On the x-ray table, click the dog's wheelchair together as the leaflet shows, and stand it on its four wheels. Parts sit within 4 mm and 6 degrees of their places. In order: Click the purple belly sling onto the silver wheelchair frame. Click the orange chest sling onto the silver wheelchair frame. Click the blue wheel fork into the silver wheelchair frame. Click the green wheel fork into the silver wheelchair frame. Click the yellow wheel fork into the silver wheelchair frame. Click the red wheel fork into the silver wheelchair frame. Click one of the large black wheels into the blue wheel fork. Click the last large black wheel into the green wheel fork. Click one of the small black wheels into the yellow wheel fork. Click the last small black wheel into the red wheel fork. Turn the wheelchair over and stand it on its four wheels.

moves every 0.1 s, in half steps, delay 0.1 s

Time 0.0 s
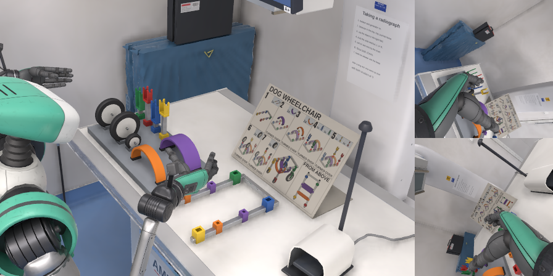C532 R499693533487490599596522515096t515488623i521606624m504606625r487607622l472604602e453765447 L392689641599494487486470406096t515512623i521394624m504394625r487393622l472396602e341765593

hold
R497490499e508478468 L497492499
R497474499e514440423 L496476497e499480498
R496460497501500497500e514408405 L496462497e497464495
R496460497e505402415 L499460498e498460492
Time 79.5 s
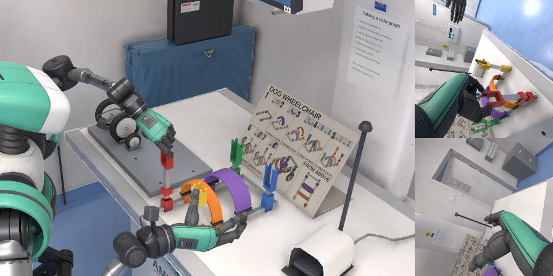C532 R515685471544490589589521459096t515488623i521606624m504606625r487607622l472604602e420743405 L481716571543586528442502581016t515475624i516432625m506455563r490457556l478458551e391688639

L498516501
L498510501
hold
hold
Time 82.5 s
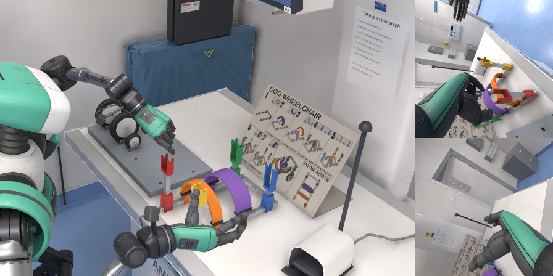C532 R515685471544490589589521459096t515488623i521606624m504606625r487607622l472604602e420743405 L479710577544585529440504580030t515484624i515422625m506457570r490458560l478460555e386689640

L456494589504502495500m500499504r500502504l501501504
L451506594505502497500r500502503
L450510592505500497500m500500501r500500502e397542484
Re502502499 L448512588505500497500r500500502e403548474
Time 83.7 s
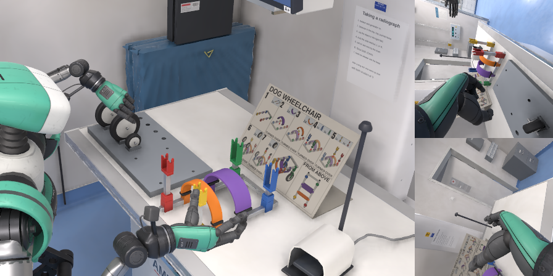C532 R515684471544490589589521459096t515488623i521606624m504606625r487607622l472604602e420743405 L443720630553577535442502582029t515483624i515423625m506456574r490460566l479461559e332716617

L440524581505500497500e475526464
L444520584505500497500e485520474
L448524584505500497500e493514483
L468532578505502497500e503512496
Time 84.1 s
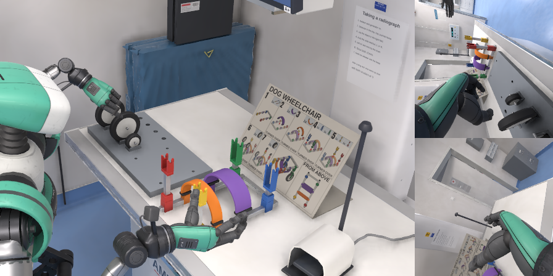C532 R515685471544490589589521459096t515488623i521606624m504606625r487607622l472604602e420743405 L431725647555574537443501582029t515483624i515423625m506457574r490460566l479461559e329721611

L490540568503500498500
L509538545
L516530525
L512516509
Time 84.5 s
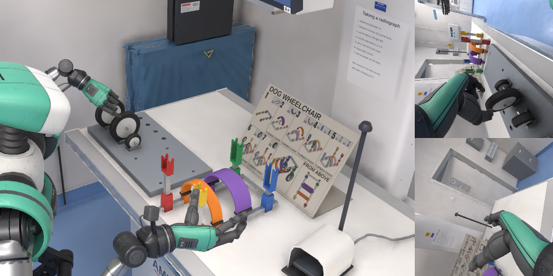C532 R515685471544490589589521459096t515488623i521606624m504606625r487607622l472604602e420743405 L430732657556573538443501582029t515483624i515423625m506457574r490460566l479461559e330722612

hold
hold
hold
L515512506t500498500i500502500
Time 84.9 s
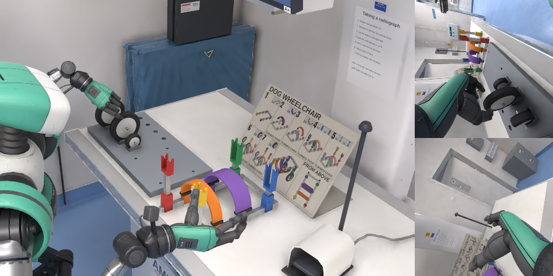C532 R515685471544490589589521459096t515488623i521606624m504606625r487607622l472604602e420743405 L431733658556573538443501582029t515483624i515423625m506457574r490460566l479461559e331721613

L527526512503500501500t500496500i500504500
L532532516t500496500i500504500
L525530516t500496500i500504500
L515518510i500503500
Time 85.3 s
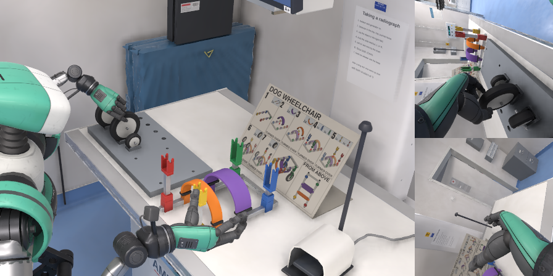C532 R515685471544490589589521459096t515488623i521606624m504606625r487607622l472604602e420743405 L437739661556573539443499582022t515479624i515427625m506457574r490460566l479461559e334721616

Lt501497500i501504500
Lt501485497i502515497m500500498r500499498l500500498
Lt503472492i504528491m500500497r500500497l501500497
Lt503472491i504527490m500500497r500500497
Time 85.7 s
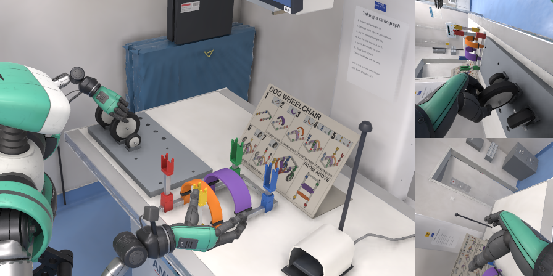C532 R515685471544490589589521459096t515488623i521606624m504606625r487607622l472604602e420743405 L438740661556573539443499582008t516470623i516438624m506457573r490460565l479461558e334721617

Lt500504501i499496501m500500502r500500502l500500502
Lt500498500i498502500m500500501r500499501l500500501
Lt500490497i498510497m500500497r500499498l500499498
L500498500t501487496i501512496m500500497r500500497
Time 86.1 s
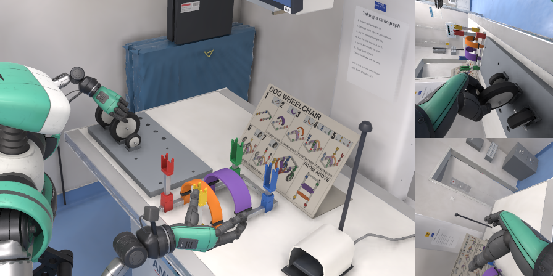C532 R515685471544490589589521459096t515488623i521606624m504606625r487607622l472604602e420743405 L438740661556573539443499582007t516469623i516438624m506457571r490459564l479461557e334721617

L500482500t501485496i501514496m500500497r500500497
L500462500m500500497r500500497l501499498
L500440500i502514495m500500497l501499498
L503424498t501485496i503516495m500500497r500499497l500499498e515486519
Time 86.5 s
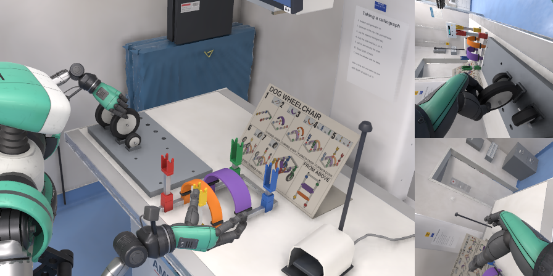C532 R515685471544490589589521459096t515488623i521606624m504606625r487607622l472604602e420743405 L438733661556573539443499582006t516468623i516439624m506457567r490460560l479459554e335719618

L514412492m500500497l500500498e524484526
L531410482e533476534
L558432468t501484495m500499498r499499498l500499498
L579456456
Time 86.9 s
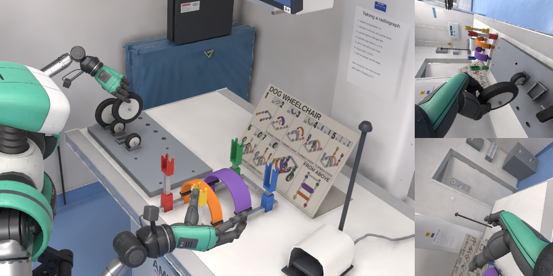C532 R515685471544490589589521459096t515488623i521606624m504606625r487607622l472604602e420743405 L442717659556573539443499582006t516469624i516439625m506456564r490459558l479459552e339716623

L591470449
L593472448
L591474449497500499500
L591474449
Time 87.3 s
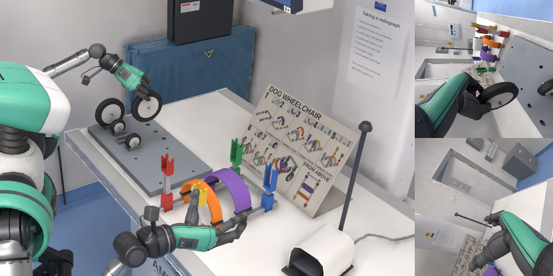C532 R515685471544490589589521459096t515488623i521606624m504606625r487607622l472604602e420743405 L463710647555574539443499582006t515469624i516439625m506456563r490458556l478458551e351706633

L593474448
L593472448
L593472448
L591472449
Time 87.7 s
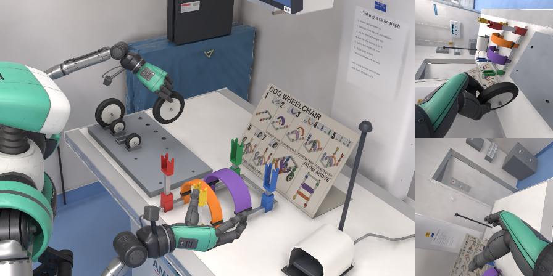C532 R515685471544490589589521459096t515488623i521606624m504606625r487607622l472604602e420743405 L483705637555574538443500582006t515469624i516439625m506456563r490458556l478458551e367697639

L591474449500500500500
L591474449
L592476447e586460493
L590478443e584456487
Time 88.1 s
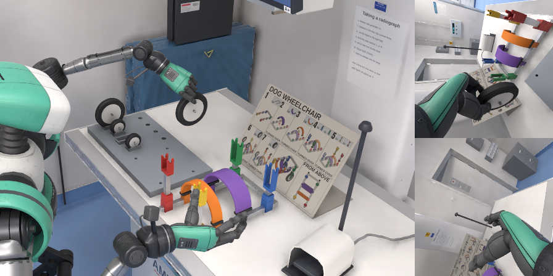C532 R515685471544490589589521459096t515488623i521606624m504606625r487607622l472604602e420743405 L500701628555575538443500582006t515469624i516439625m506456563r490458556l478458551e381691640

L588480440
L584484437
L582488434
L581490432
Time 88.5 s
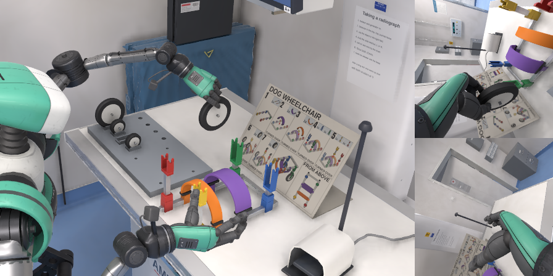C532 R515685471544490589589521459096t515488623i521606624m504606625r487607622l472604602e420743405 L521697613555574538443500582006t515469624i516439625m506456563r490458556l478458551e404681635

L579494428
L578496427e578474452
L578498427e579476445
L578498427e576484439
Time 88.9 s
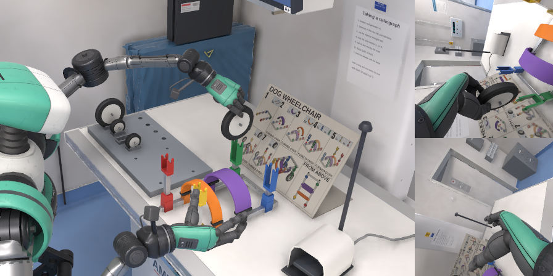C532 R515685471544490589589521459096t515488623i521606624m504606625r487607622l472604602e420743405 L536696600555574538443500582006t515469624i516439625m506456563r490458556l478458551e417677628

L577500425e577490432
L576498428e570488424
L569504432
L560510439
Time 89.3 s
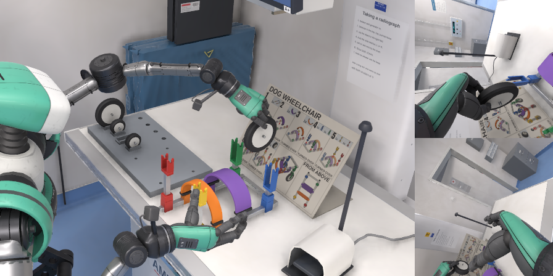C532 R515685471544490589589521459096t515488623i521606624m504606625r487607622l472604602e420743405 L552697584555574538443500582006t515469624i516439625m506456563r490458556l478458551e434674613

L543514453499500498500
L526516469
L511508487
hold
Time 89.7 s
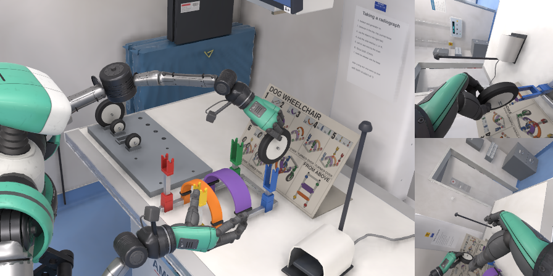C532 R515685471544490589589521459096t515488623i521606624m504606625r487607622l472604602e420743405 L560700575555574538443500582006t515469624i516439625m506456563r490458556l478458551e443676601

L499498503
hold
hold
hold
L498502501501498497500
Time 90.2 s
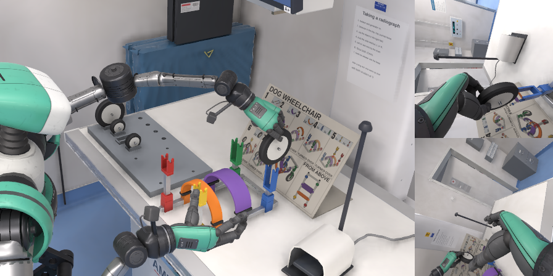C532 R515685471544490589589521459096t515488623i521606624m504606625r487607622l472604602e420743405 L561700575555574538443500582006t515469624i516439625m506456563r490458556l478458551e443676601

L497508504502498495500
L496522505
L497536504
L500544500
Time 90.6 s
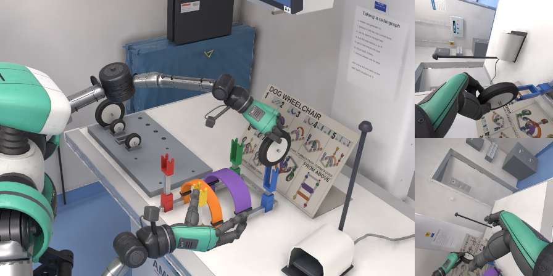C532 R515685471544490589589521459096t515488623i521606624m504606625r487607622l472604602e420743405 L560703575557573539442501582006t515469624i516439625m506456563r490458556l478458551e442676603

L500544500
L497544499e499510507
L497542499e497508506
L498530501
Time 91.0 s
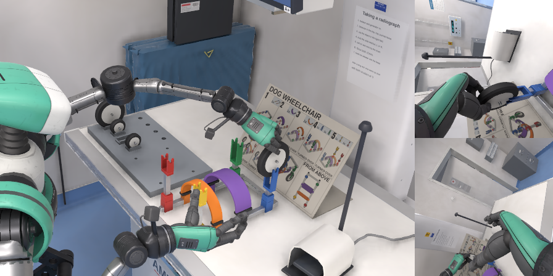C532 R515685471544490589589521459096t515488623i521606624m504606625r487607622l472604602e420743405 L560713575557573539442501582006t515469624i516439625m506456563r490458556l478458551e442680605

L500522500
L500514500500498500500
L500512500
L498506501
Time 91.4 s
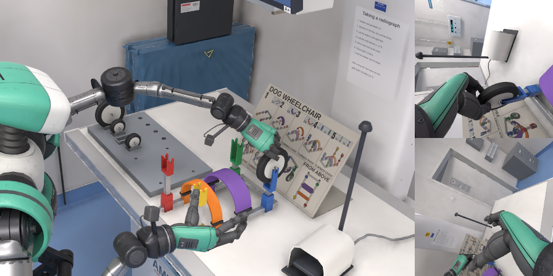C532 R515685471544490589589521459096t515488623i521606624m504606625r487607622l472604602e420743405 L560718576556573540442501581006t515469624i516439625m506456563r490458556l478458551e442681606

hold
hold
hold
L500504500t504474490i504525489r500499500
L500510500t505464482i506534481
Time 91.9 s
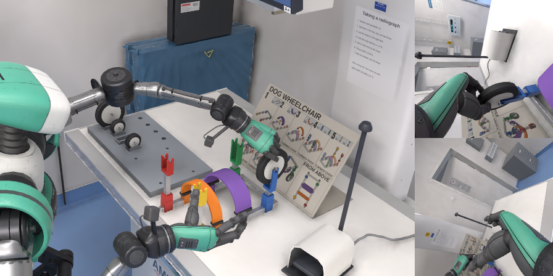C532 R515685471544490589589521459096t515488623i521606624m504606625r487607622l472604602e420743405 L560718576556573540442501581006t515468624i516439625m506456563r490458556l478458551e442682606

L497518499500498500500t505463481i507535480
L496522500500496500500t505462481i508536480m500499500
L497524502500496500500
L497530504501496502500i508537479
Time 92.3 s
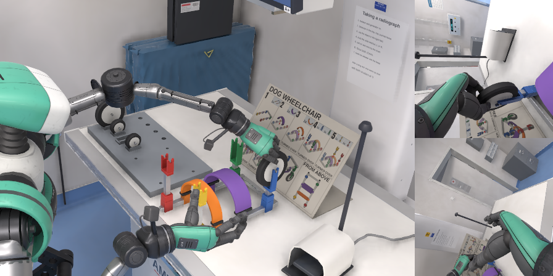C532 R515685471544490589589521459096t515488623i521606624m504606625r487607622l472604602e420743405 L560721575556572540440502580005t514467623i516439625m507455563r490457556l478458551e442682606

L497536506
L498544508
L498554508
L498558508
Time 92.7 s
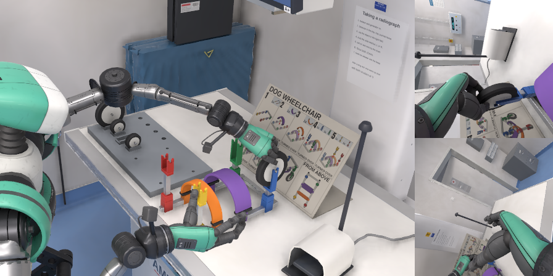C532 R514685471544490589589521459096t515488623i521606624m504606625r487607622l472604602e420743405 L559722575557571541439503580004t511465623i515438625m507455563r490457556l478458551e441683607

L499556510t510465482r500499499
L500550509
L502530508e504500495
L504510507e503494494
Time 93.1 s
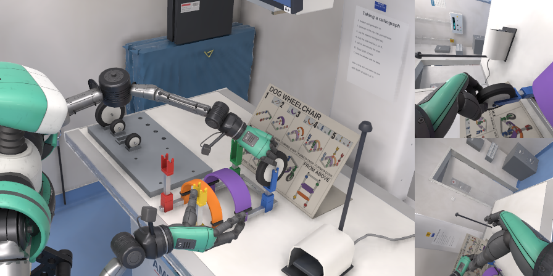C532 R514685471544490589589521459096t515488623i521606624m504606625r487607622l472604602e420743405 L558722575558571541439504579004t509465622i515437625m507454563r490457556l478458551e441682607

L504506507e505492493
Le503498496
hold
L501510506
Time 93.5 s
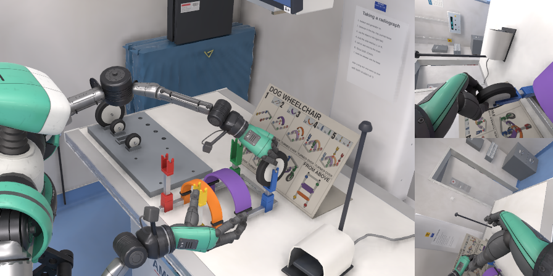C532 R515685471544490589589521459096t515488623i521606624m504606625r487607622l472604602e420743405 L559722575556572541439502579004t511465622i515437625m507455563r490457556l478458551e441681607

Lt506473488i506531486
L500508504t502490497i502511497
L502506503t500501500i500499500
L503504501t500501500i500499500
L502502499t500502500i500499500
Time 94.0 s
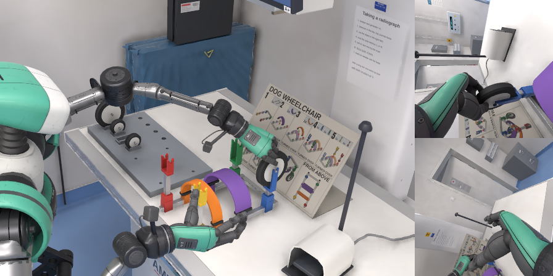C532 R515685471544490589589521459096t515488623i521606624m504606625r487607622l472604602e420743405 L559722575555572541439501579007t510466623i515435625m507455563r490457556l478458551e441681607

L502498499t500502500i500499500
L500492496t501507500i500495500m500500502r500501501l500501501
L488470491t503513501i500491500m500499504r500500503
L474448490t504510501i500494500m500502508r500501504l501502505
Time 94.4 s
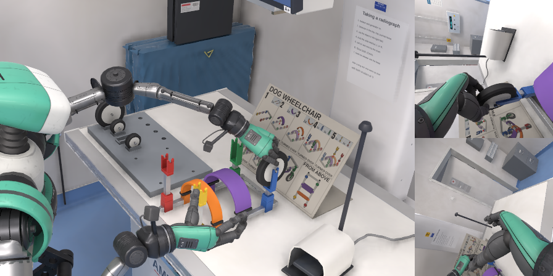C532 R515685471544490589589521459096t515488623i521606624m504606625r487607622l472604602e420743405 L559721575555573541439501579014t511472623i515431625m507455564r490457556l478459551e442681606

L450442505t503505501m500502507r500504505l500501503
L429452524m500502506r500502506l501501506
L416474547500502500500e430484571
L413496562498502501500r500499503l501501504e420494574
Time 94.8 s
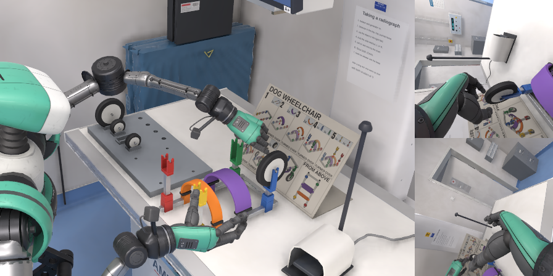C532 R515685471544490589589521459096t515488623i521606624m504606625r487607622l472604602e420743405 L545710578556572541440501580023t514479624i515427625m507457573r490460564l479461558e431675617

L413510569r500500502
L413508569499500503500
L410512569
L410510569499502503500
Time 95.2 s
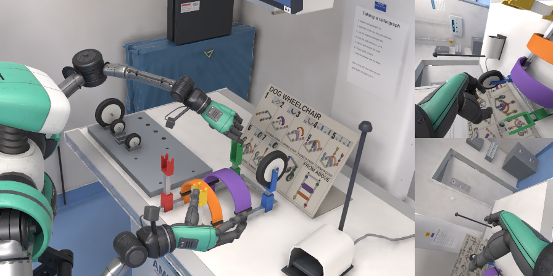C532 R515685471544490589589521459096t515488623i521606624m504606625r487607622l472604602e420743405 L527712592556573540440501580023t514479624i515427625m507457574r490460566l479461560e412678631

L410512569
L411510570499500503500
L411510570500500504500
L411510570
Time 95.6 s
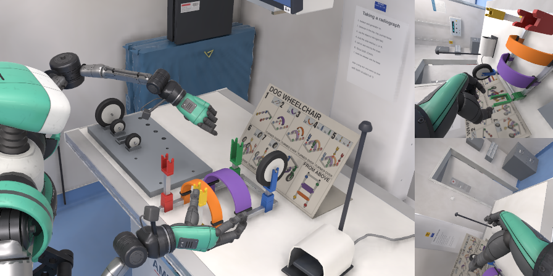C532 R515685471544490589589521459096t515488623i521606624m504606625r487607622l472604602e420743405 L508714606555573540441501580023t514479624i515427625m507457574r490460566l479461560e392687639

L412510568
L412510568499502503500
L411510570
L411510570497500504500e409552484
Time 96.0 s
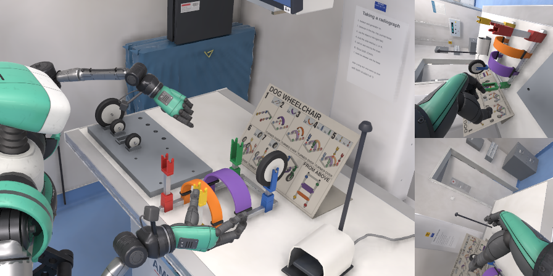C532 R515685471544490589589521459096t515488623i521606624m504606625r487607622l472604602e420743405 L489716620555574539441501581023t514479624i515427625m507457574r490460566l479461560e371696639

L410510569e418552480
L410510569499502503500e421554473
L411512570e432552469
L411508570499500503500
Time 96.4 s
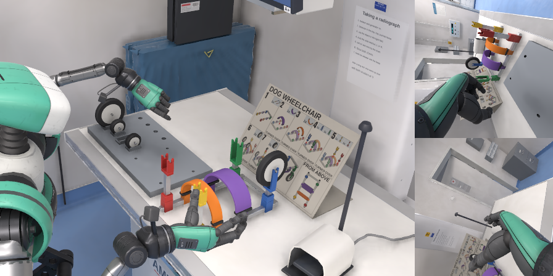C532 R515685471544490589589521459096t515488623i521606624m504606625r487607622l472604602e420743405 L470718634554575538442501581023t514479624i515427625m507457574r490460566l479461560e354708634

L411510570
L410510569500500504500
L411510570
L411510570499502503500e467528470
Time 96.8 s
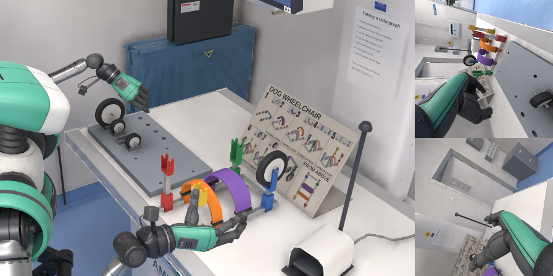C532 R515685471544490589589521459096t515488623i521606624m504606625r487607622l472604602e420743405 L452720648553576538442500581023t514479624i515427625m507457574r490460566l479461560e343715626

L411510570e473528472
L411510570499500503500e481520478
L410508569
L410508569499500503500
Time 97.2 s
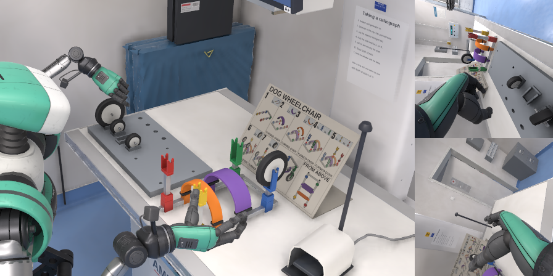C532 R515685471544490589589521459096t515488623i521606624m504606625r487607622l472604602e420743405 L435721660553576537443500582023t514479624i515427625m507457574r490460566l479461560e339719622

L410510569499502503500
L415512570
L433524569
L458538565e509498509
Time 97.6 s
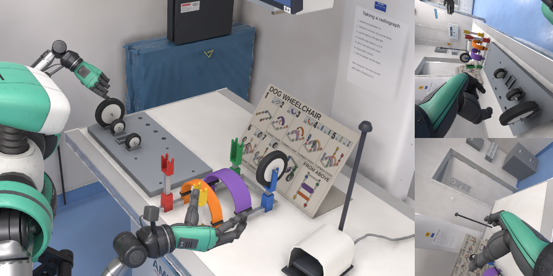C532 R515685471544490589589521459096t515488623i521606624m504606625r487607622l472604602e420743405 L416725676553577536443501582023t514479624i515427625m507457574r490460566l479461560e337720620

L487542546e513500511
L507534528e512500509
L511518512
L504506503501500502500
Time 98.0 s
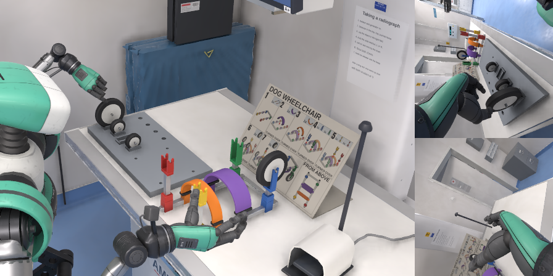C532 R515685471544490589589521459096t515488623i521606624m504606625r487607622l472604602e420743405 L416732683552577536443500583023t514479624i515427625m507457574r490460566l479461560e339720621

hold
hold
L506510503t501498501i500503500
L513522507500498500500t501496500i500505499
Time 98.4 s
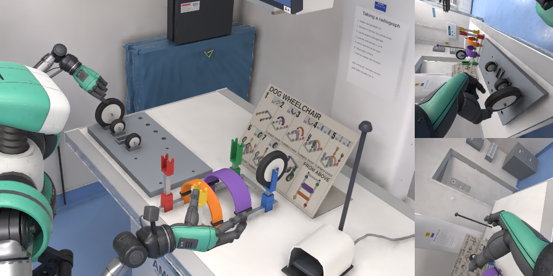C532 R515685471544490589589521459096t515488623i521606624m504606625r487607622l472604602e420743405 L415732683552578536444500583022t514479624i515427625m507457574r490460566l479461560e339720621

L517528511t502483496i502518496m500499498r500500498l500499498
L518528513t500495499i500504499m500499500r500501500l500499500
L517526511t499504501i499495501m500500501r500500501l500500501
L515522510t500508502i499491502r500500501
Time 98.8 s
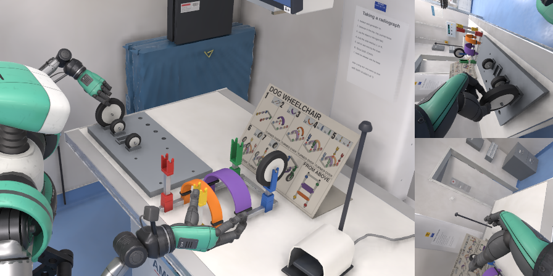C532 R515685471544490589589521459096t515488623i521606624m504606625r487607622l472604602e420743405 L419739685552578536443500582012t515472623i516434624m507456573r490460566l479461559e341720623

L508512507t500505501i499495501
Li500499500
hold
hold
Lt500496500i500502500
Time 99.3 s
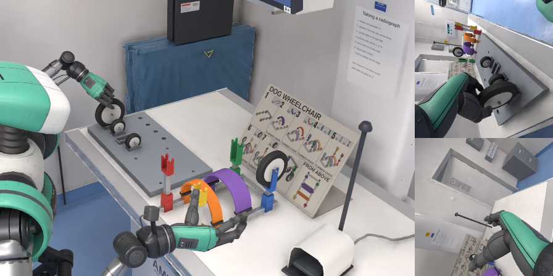C532 R515685471544490589589521459096t515488623i521606624m504606625r487607622l472604602e420743405 L420740686552578536443500582019t515477624i515430625m507457574r490460566l479461560e342720623

Lt500495500i500504500
Lt500495500
Lt500495500i500504500
Lt500496500i500504500
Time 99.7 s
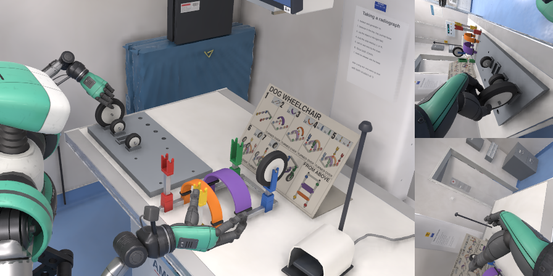C532 R515685471544490589589521459096t515488623i521606624m504606625r487607622l472604602e420743405 L420740686552578536443500582012t515472624i515433625m507457574r490460566l479461560e342720623

Lt500496500i500504500
Lt500496500i500504500
Lt500500499i500501500
Lt501494498i501507498m500500499r500500499l500500499
Lt501486496i502513496m500500497r500500497l501500497
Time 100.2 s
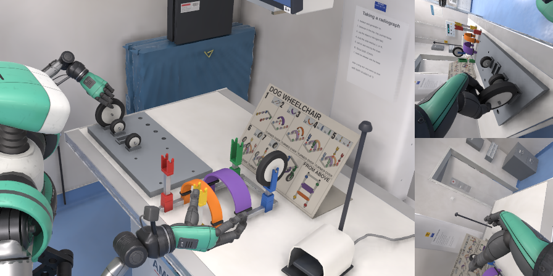C532 R515685471544490589589521459096t515488623i521606624m504606625r487607622l472604602e420743405 L420740686552578536443500582008t515469624i515436626m507457574r490460566l479461560e342720623

L500496500t502481494i503517494
L500482500m500500497r500500497l501499497
L502462499i502518494m500500497r500500497l501500497
L501442497t501483494m500500497r500500497l500500498
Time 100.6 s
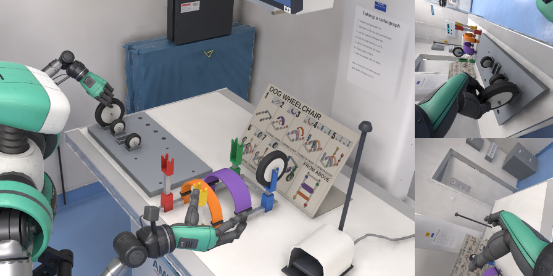C532 R515685471544490589589521459096t515488623i521606624m504606625r487607622l472604602e420743405 L420738686552578536443500582005t516467624i516437625m507457570r490460562l479460556e342719624

L503424496m500500497r500500497l500500498
L514414492e520482519
L531414482i503517494m500500497r500499497l500499498
L558436468
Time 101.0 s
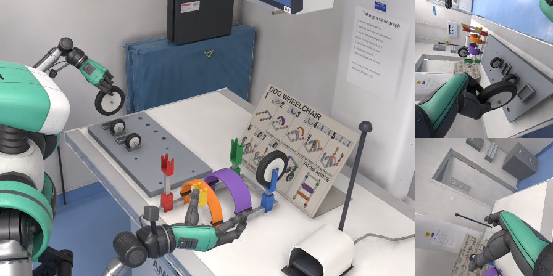C532 R515685471544490589589521459096t515488623i521606624m504606625r487607622l472604602e420743405 L422722685552578536443500582005t516467624i515438625m507456567r490460559l479460554e345715628

L579462453m500500497l500499498
L590476448m500499498r499499499
L592480447500502500500
L593482448
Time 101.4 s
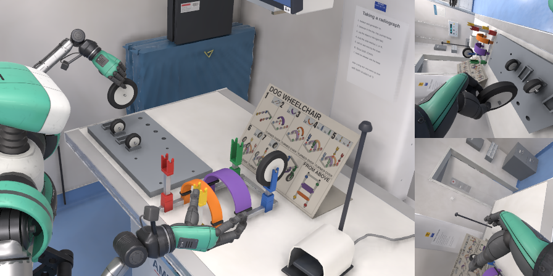C532 R515685471544490589589521459096t515488623i521606624m504606625r487607622l472604602e420743405 L437714677551578536443499582005t516467624i515438625m507456564r490459557l478459552e348711630

L593482448m500499499r500499499l500499499
L592482447498500501500
L592480447
L592482447
